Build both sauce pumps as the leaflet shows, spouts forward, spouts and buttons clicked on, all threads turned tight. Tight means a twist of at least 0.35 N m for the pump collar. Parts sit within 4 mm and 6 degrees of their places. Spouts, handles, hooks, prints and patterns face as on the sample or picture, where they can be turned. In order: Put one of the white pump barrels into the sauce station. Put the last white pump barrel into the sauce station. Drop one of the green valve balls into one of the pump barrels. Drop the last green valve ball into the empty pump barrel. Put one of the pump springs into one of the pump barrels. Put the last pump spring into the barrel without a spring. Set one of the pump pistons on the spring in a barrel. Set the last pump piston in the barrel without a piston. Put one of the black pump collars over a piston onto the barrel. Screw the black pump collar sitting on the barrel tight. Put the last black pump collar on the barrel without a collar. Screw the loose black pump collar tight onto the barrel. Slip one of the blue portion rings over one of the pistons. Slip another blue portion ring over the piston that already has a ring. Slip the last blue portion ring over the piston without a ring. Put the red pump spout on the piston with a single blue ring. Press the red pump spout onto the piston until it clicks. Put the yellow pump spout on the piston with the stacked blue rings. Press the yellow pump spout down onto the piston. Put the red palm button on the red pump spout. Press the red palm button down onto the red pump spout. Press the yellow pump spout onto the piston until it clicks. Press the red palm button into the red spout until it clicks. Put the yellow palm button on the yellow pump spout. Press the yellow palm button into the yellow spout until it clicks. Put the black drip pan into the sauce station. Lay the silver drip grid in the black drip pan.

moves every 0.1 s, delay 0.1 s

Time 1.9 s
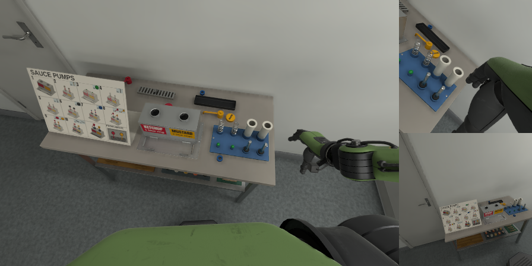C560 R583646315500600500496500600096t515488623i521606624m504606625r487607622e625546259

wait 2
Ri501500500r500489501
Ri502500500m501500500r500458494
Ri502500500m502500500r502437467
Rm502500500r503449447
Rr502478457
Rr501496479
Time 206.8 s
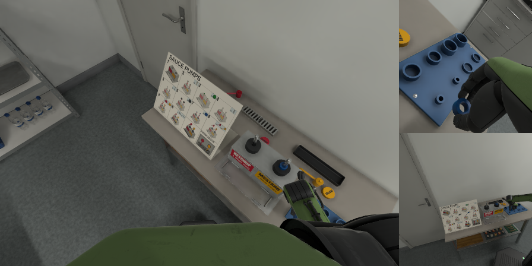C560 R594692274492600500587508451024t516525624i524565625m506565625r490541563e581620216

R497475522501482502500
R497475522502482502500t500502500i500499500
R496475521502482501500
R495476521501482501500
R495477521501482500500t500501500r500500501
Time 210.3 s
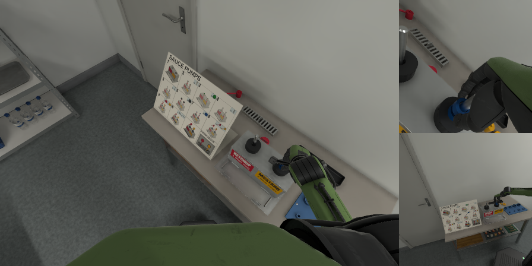C560 R581669315500600500553500585024t516526625i524565626m506565625r490540562e588617222

hold
Rt500501500
R500500500r500500501
hold
Rt500501500i500499500m500499500r500500499
Rt500499500i500501500m500501500r500500499
Rt500498500i500503500m500503500
Rt500496500i500504500m500504500
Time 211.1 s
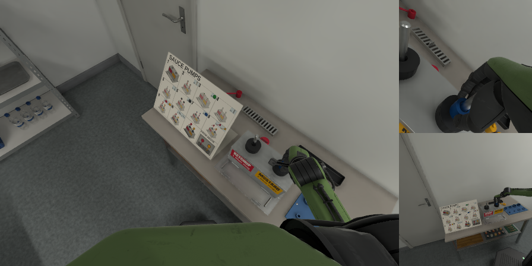C560 R581670315500600500552500585026t515525624i524565626m506566625r490540563e588618222

Rt500495500i500507500m500507500
Ri500507500m500507500r500500502
hold
Rm500502500r500500502
hold
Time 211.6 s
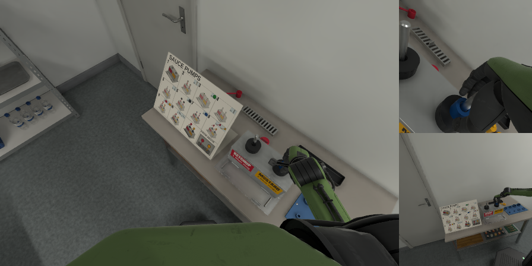C560 R581670315500600500552500585040t515519624i524574626m506575625r490540566e588618222

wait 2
R500498500
R501490500500502500500
R506482500501503499500
R521479499504500496500
R535481499507496493500
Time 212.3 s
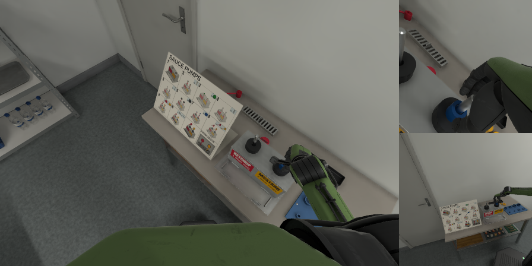C560 R584665315502600502554497584040t515519624i524574626m506575625r490540566e595613222

R541484501507490493500
R543487505506486495500
R540487510504484497500
R537486516501483499500
R537485523499483500500
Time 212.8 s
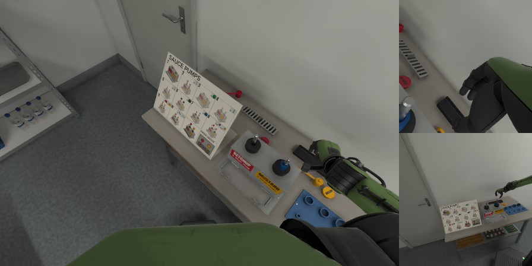C560 R606657319510599514533483593040t515519624i524574626m506575625r490540566e622575231

R538483528497485500500
R538480530495487500500
R536479531494488501500
R533479529493489501500
R529480524493491500500
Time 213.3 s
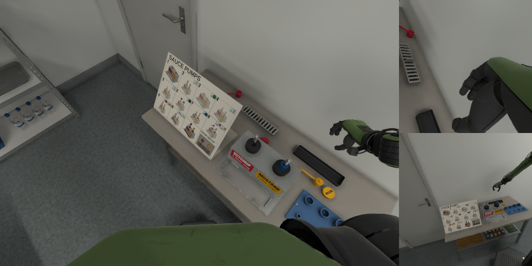C560 R626647333505600508508492599040t515519624i524574626m506575625r490540566e625545259

R523484517494493499500
R515489510496495500500
R508494504498498500500
hold
hold
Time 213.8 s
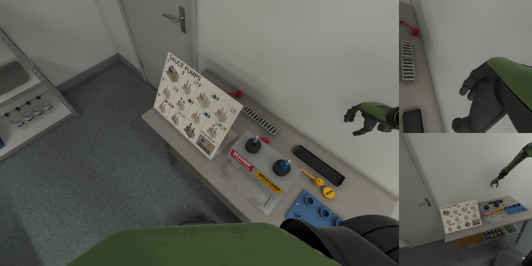C560 R636641340505600500498500600040t515519624i524574626m506575625r490540566e622539268

hold
hold
hold
B501500503
B505500510
B510500520
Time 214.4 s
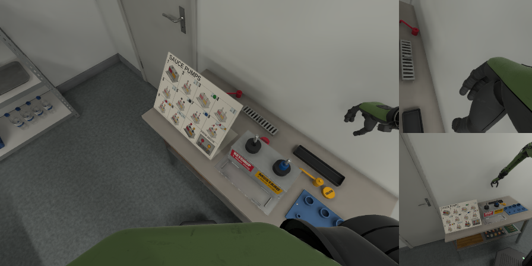C560 R635641340505600501498500600040t515519624i524574626m506575625r490540566e622539269

R498500503 B515500532
B519501542
B524501551
B528502558
R499499501 B531502566
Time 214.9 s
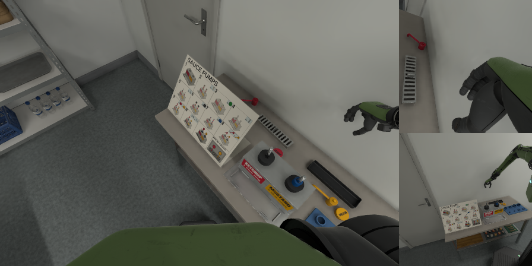C560 R635641340505600501498499600040t515519624i524574626m506575625r490540566e621539273

B533503572
R498500501 B536503576
B538503579
B539504580
B540504582
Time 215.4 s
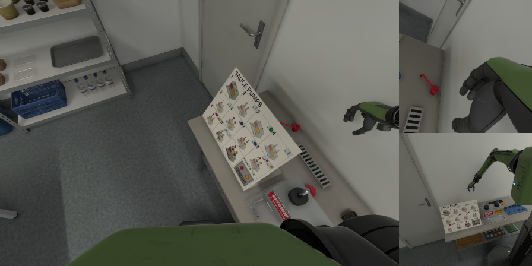C560 R635641340505600500498500600040t515519624i524574626m506575625r490540566e620539274

B540504580
B539504577
R499499500500499500500 B537503574
B535503568
B532503564
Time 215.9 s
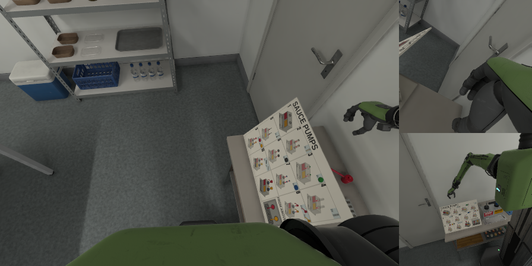C560 R635641340505600500498500600040t515519624i524574626m506575625r490540566e622539268

R499498498 B529503558
R499499498 B526502550
B522502541
B518502533
R501499498 B513501525
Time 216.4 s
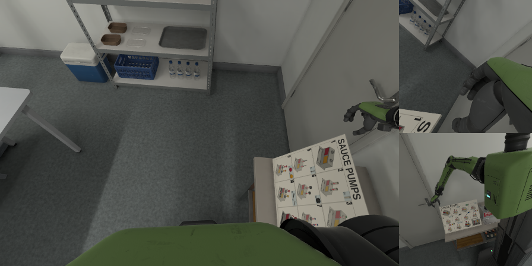C560 R635641339505600500497500600040t515519624i524574626m506575625r490540566e622539270

B507501515
R501500497
hold
hold
R500499500500501500500
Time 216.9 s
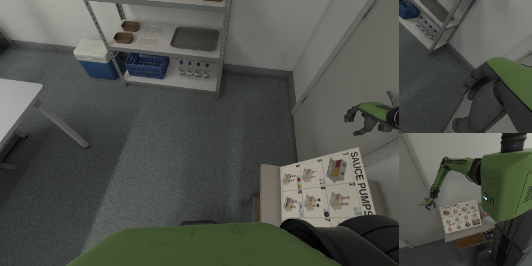C560 R635641339505600500497500600040t515519624i524574626m506575625r490540566e622539268

hold
hold
hold
hold
hold
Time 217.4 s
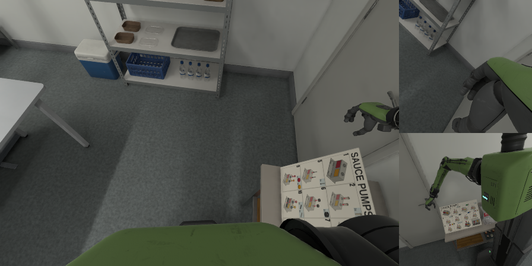C560 R635641339505600500498500600040t515519624i524574626m506575625r490540566e623539268

hold
B500500500
R500504500e500504500
R500510500e500511500
R500517500e500517500
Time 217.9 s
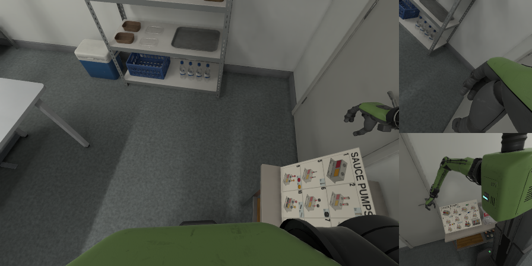C560 R636641339505600500498500600040t515519624i524574626m506575625r490540566e623540268

R500523501e499520502
R500529501e499522503
R500527501e499522502
R500525502e500522501
R500524502e500521500
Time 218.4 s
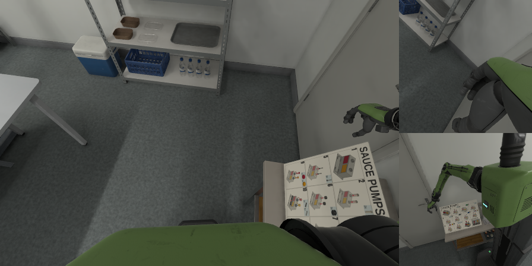C560 R635642339506600499499501600040t515519624i524574626m506575625r490540566e622539269

R500524502e500521500
R501524502e500522500
R501524502e500522500
R500523502e500522499
R500517502e501521498
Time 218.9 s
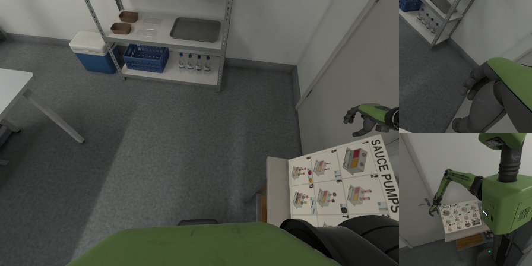C560 R635642339506600499499501600040t515519624i524574626m506575625r490540566e622541268

R500509501e501513498
hold
hold
hold
hold
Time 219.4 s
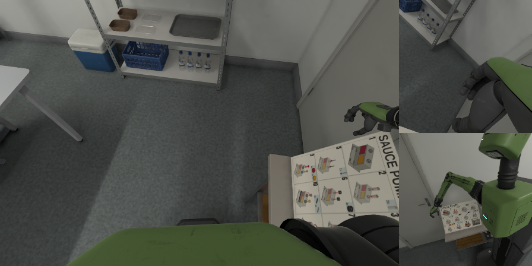C560 R635641340505600500498500600040t515519624i524574626m506575625r490540566e622539268

R502501499
R509500496499498501500
R517500490498497502500
R525504479498495503500
R529508468498493503500
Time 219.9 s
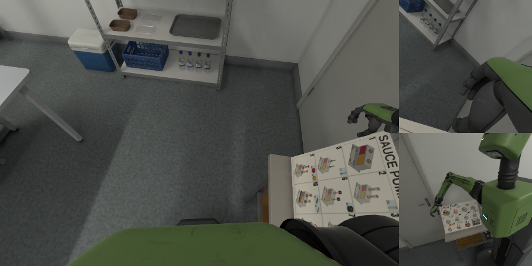C560 R639641337503600499496502600040t515519624i524574626m506575625r490540566e623540267

R525513460498492502500
R519518455499492502500
R512522454500492502500
R506524455501492502500
R501525454501492501500
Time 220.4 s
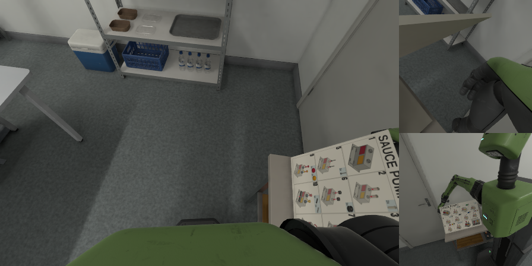C560 R651650313499600497480503598040t515519624i524574626m506575625r490540566e627553250

R498525453501492501500
R495523452501491502500
R494521452501490502500
R496518451501489501500
R496516450501489500500
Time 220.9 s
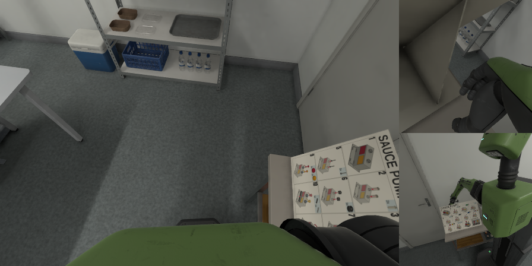C560 R650662290497600499465499594040t515519624i524574626m506575625r490540566e626561237

R497514449500490500500
R498512449500491500500
R498513453500496499500
R498515460500501498500
R498513475499504498500
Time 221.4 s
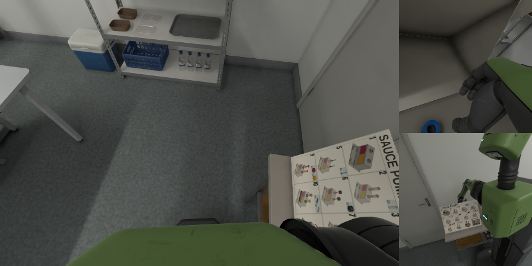C560 R648671261498600501451498587040t515519624i524574626m506575625r490540566e623568222

R499510490499506499500
R499505499
R500502501499501500500
R500500500
hold
